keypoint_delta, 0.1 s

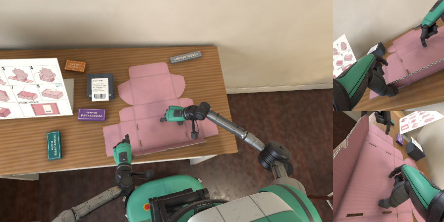R 158 1089 312, -1 100 2, -99 -1 12, 53, tips 15 -1 124, 14 89 125, 6 44 66, -10 42 59, -22 41 54. L -35 1062 185, 8 92 39, 23 37 -90, 52, tips 16 -1 124, 15 -93 125, 6 -43 75, -10 -40 66, -22 -39 59. Base. Camera 1105, 12 94 32, 99 -13 0

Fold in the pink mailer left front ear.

R505521500486500500515500496t500509501i501495501m500500499r499500499l500500500 L500489548506502480503509492t500502500i500500500m500500500r500500500l500500500 B500500500
